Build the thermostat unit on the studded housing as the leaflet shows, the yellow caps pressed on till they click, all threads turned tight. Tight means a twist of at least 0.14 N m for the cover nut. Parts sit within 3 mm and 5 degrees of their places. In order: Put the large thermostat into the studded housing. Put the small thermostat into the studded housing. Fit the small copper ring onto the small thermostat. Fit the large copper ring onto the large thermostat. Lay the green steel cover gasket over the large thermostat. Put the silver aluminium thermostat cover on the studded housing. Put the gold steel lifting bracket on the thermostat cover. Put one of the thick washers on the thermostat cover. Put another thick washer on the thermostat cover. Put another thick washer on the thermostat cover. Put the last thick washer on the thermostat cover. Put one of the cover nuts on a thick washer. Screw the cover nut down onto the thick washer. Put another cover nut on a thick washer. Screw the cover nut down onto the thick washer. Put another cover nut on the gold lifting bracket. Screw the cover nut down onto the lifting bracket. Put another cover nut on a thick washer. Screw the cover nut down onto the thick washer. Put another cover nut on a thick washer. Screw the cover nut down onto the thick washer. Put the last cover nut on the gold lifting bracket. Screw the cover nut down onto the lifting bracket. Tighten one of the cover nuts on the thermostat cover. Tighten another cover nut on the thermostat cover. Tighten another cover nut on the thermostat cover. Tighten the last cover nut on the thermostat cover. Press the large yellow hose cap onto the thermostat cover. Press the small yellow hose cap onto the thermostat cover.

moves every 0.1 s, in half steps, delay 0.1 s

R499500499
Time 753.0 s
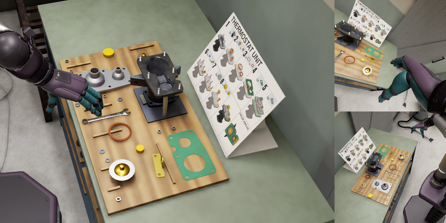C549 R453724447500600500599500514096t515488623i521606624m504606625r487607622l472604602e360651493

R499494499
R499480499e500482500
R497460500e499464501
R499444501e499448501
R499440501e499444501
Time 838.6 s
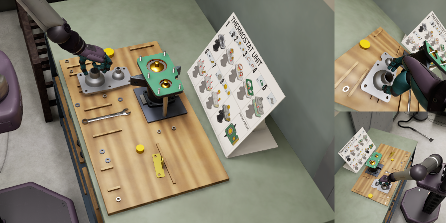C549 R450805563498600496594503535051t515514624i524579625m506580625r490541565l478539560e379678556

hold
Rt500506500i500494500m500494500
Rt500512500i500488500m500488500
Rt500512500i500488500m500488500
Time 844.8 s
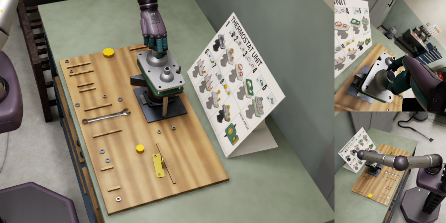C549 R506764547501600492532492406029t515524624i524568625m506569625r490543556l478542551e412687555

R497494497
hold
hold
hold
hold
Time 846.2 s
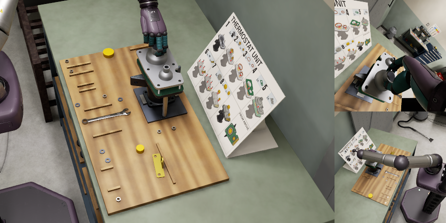C549 R505762547500600492532493406029t515524624i524567625m506568625r490543556l478542551e411686555

R500502497496500499500
R500506497
R500506497
R497504497
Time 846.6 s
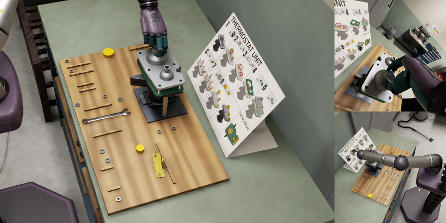C549 R506763547501600491532491406029t515524624i524567625m506568625r490543556l478542551e412687555

R497504497t503533488i497483494
R497506497
R500508497
R500510497
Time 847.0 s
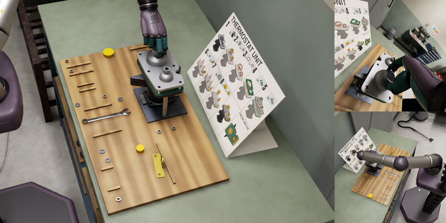C549 R505765547501600491532491406029t515524624i524567625m506568625r490543556l478542551e412688556

R498510496
R497510497
R498510496
R497510497
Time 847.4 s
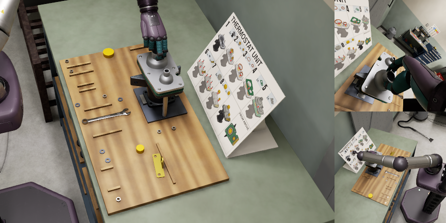C549 R506767547501600491532491406029t515524624i524567625m506568625r490543556l478542551e412688556

R498510496
R498508496
hold
hold
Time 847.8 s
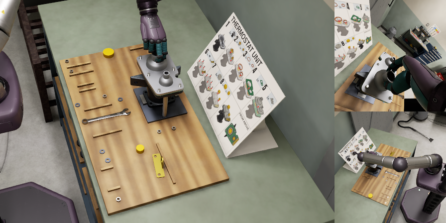C549 R505769547501600491532491406029t515524624i524567625m506568625r490543556l478542551e412689556

R500502497500500500500t502526492i498486496m500486494
Rt501509498i499495499m500495498
Rt500499500i500501500m500501500
Rt500497500i500503500m500503500
Rt500495500i500505500m500505500
R497500497t500493500i500509500m500509500r500500503l501499504
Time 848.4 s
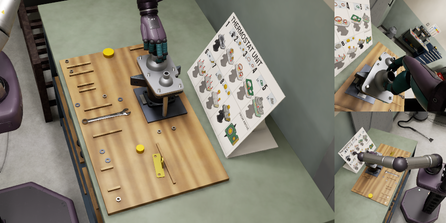C549 R506769547501600491532491406033t515522624i524569625m506570625r490543556l478542551e413690556

Ri500507500m500506500r500499503l500499503
Rt500498500i500504500m500503500r500498507l501498506
Rr500499504l500499503
Rm500499500l500500503
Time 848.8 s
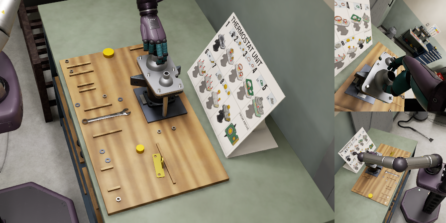C549 R505770547501600491532491406047t515516624i524577625m506578625r490541559l478540554e413690556

Rr500500502l500500502
hold
Rr500500502
Rr500500502l501500501
hold
Rl500500501
Rr500499501
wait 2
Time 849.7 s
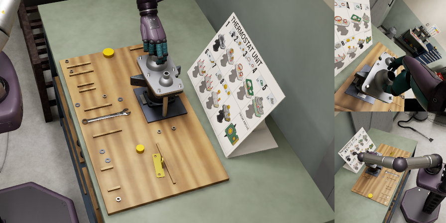C549 R505770547501600491532491406046t515516624i524577625m506577625r490540566l478540559e413690556

R498460496500494500500t500512500i500488500m500488500
R499424483501484501500
R500416436503470500500t500511500i500488500m500489500
R501438383504454501500t499500500i500497500m500499500
R501476339504440501500t500507498i499495498m500496498r500500499l501500499
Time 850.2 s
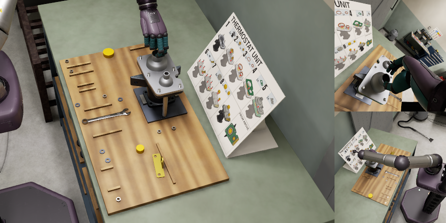C549 R506760542501600492542492409023t515527624i524565626m506565626r490540566l478540559e408678552

R502502323504428501500t501508498i499494498m500495498r500501498l501500498
R501538327504420501500t500504500i500499500m500498500r500500501l500499501
R498566339504418501500t500504499i500499500m500499500r500500501l500500501
R497584366504424501500t501515495i499493498m500493497r500500498l500500499
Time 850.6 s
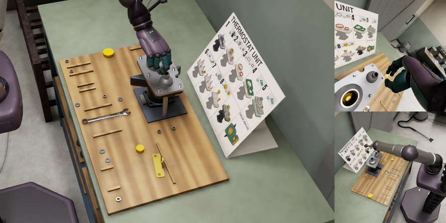C549 R506759518502600495570495429014t516533623i523560624m506561624r490540565l479539558e407665541

R498588391504430501500t500502500i500499500m500499500r499500500l501500500
R499590408503436500500t501507498i500497499m500496499r500500498l500500498
R500590412503440500500t499489504i501507502m500506503r500500502l500500501
R502592411501442501500l500500501e615514364
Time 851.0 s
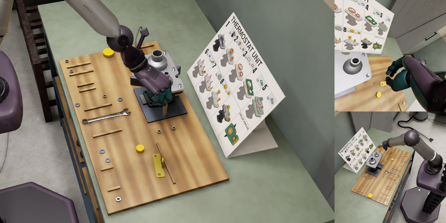C549 R506776496502600498594497467004t516539622i523558624m506559624r490540564l479539558e426658517

R503598409503444503500e615534366
R501608405504444504500e616556368
R500614404506450503500t500499500e609572367
R499608414504460501500e594578385
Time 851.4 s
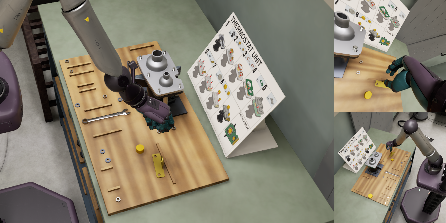C549 R507792481501600498600499499019t515530625i524564625m506564626r490540566l479539559e444665496

R498588432504474501500e570570417
R499554460503486500500e543546455
R498526482e521524481
hold
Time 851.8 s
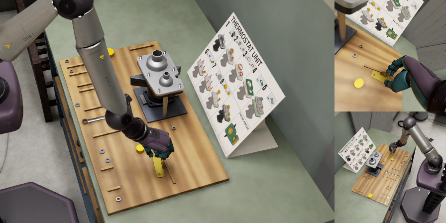C549 R507806471500600501599500514019t515530624i524564625m506564626r490540566l479539559e453674485

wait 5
R499498501
hold
hold
hold
R514506505499496501500
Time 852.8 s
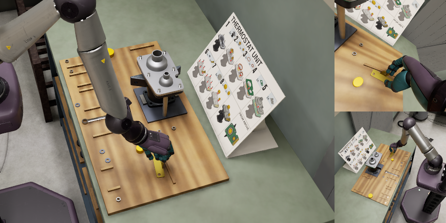C549 R507806471500600501599500514019t515530624i524564625m506564626r490540566l479539559e453674485

R530514509497492500500
R533524509
R524528506
R511520502500498500500
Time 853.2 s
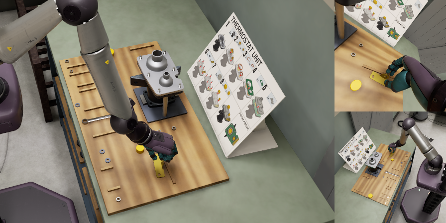C549 R511809472500600499598500518019t515530624i524564625m506564626r490540566l479539559e456677485

hold
R500502500
Rt500505500i500495500m500494500
hold
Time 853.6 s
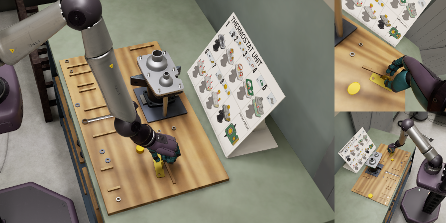C549 R512811472500600500598500518019t515530624i524564625m506564626r490540566l479539559e457679484

Rt500505500i500495500m500494500
Rt500505500i500495500m500494500
Rt500505500i500495500m500494500
Rt500505500i500495500m500494500
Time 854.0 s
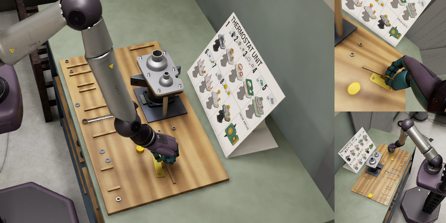C549 R512811472500600500598500518005t515536625i524557626m506555626r490540566l479539559e457679484

Rt500505500i500494500m500496499
Rt500504498i500499499
Rt501508497i499498498m500496497r500500497l500500498
Rt501509496l501500497
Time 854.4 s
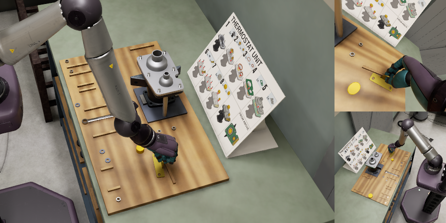C549 R512811472500600500598500518000t515538625i524553626m506553626r490540566l479539559e457679484

Rt501510497i499496499m499495498r500500497
Rm499494498r500500497l501501497
Rr500500497
hold
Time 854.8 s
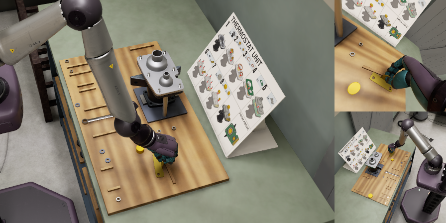C549 R512811472500600500598500518000t515539624i524553625m506552626r490540562l479540556e457679484

Rm500495497r500500497l500500498
hold
hold
R499482501500502500500r500501498l500501498
R499462507500506500500
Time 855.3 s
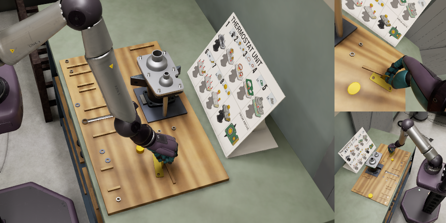C549 R512811472500600500598500518000t515539624i524553625m507552626r491540559l479540553e457679484

R501436520506520503500
R502420535511536505500r499501499l500501499
R507412551522554512500
R507408559527568518500
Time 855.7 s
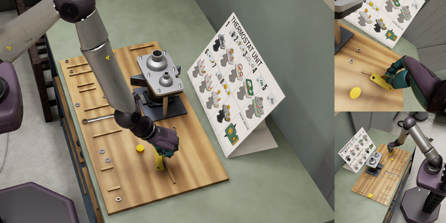C549 R513801476498600504600502505000t515539624i524553626m507552626r490541557l478541551e449669484

R510410562527576520500r500501499
R509412561520580522500
R506416563508580521500e454460540
R503418569495578517500e459470582
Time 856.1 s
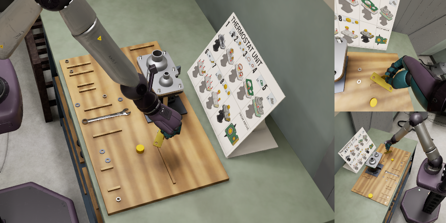C549 R514787486492598520592515464000t515539624i524553626m507552625r490542556l478542551e440659483

R504418572480578509500
R505416573469580504500
R505414582465580497500
R507418589464576494500
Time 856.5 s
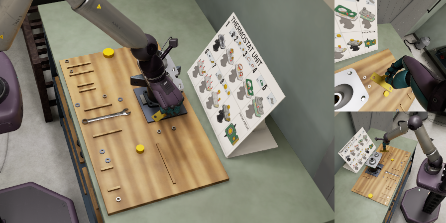C549 R515773498495599513566514426000t515539624i524553626m507552625r490542556l478542551e434657502

R507444592474560495500
R507474583483544498500
R505496556
R502502527497510500500
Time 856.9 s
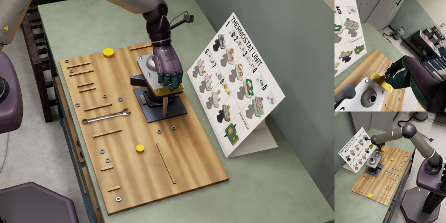C549 R517765512499600500537501407000t515539624i524553626m507552625r490542556l478542551e435663515

hold
R499498499
hold
hold
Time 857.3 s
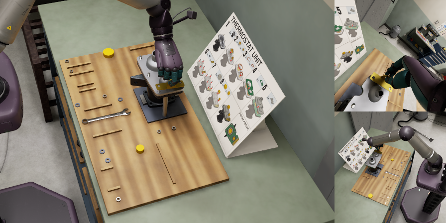C549 R517765514500600500535500406000t515539624i524553626m507552625r490542556l478542551e435664516

R499500499500494494500
R498500496500488492500
R498502496500488492500
R498504496
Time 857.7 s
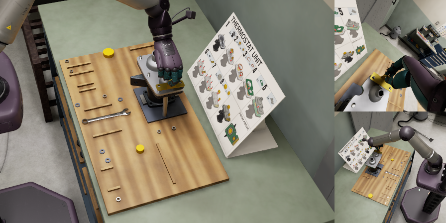C549 R517766514502600500539499408000t515539624i524553626m507552625r490542556l478542551e433663516

R500506497
R500508497
R497510497
R497512497e510506498
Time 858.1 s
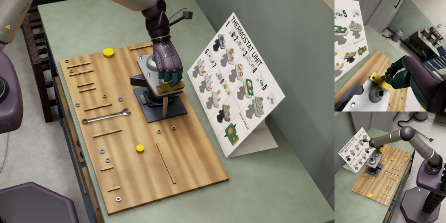C549 R517767514504600500540498409000t515539624i524553626m507552625r490542556l478542551e433663517

R497514497
R500514497t500507498i500497499m499497499r500501500
R499510499t500502500i500499500m500499500
Rt500499500i500501500m500501500r500499500
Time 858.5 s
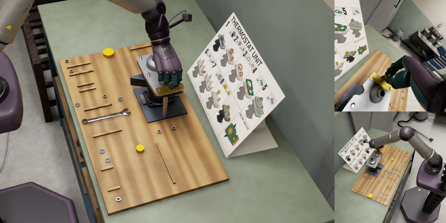C549 R517769514504600500540498409000t515539625i524553626m506552626r490543556l478542551e435664517

Rt500497500i500503500m500503500r500499500
Rt500495500i500506500m500505500
Rt500493499i500508499m500509499r500500503l501498502
Rt500496500i500506500m500507500r500499504l501497503
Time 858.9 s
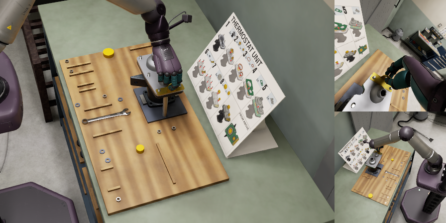C549 R517770514504600500540498409008t515535625i524558626m506556626r490542556l478542551e435664517

Ri500503500m500504500r500499507l500499504
Rl500499503
Rt500501500i500499500r500500504
Rl500500502
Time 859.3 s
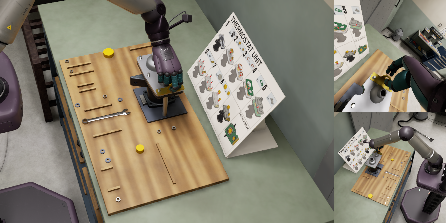C549 R517770514504600500540498409016t515531625i524562625m506562626r490541563l478540555e435664517

Rr500500502l500500502
hold
Rl500500502
Rr500500501
Rl500500502
Rl501500501
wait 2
R498498496
hold
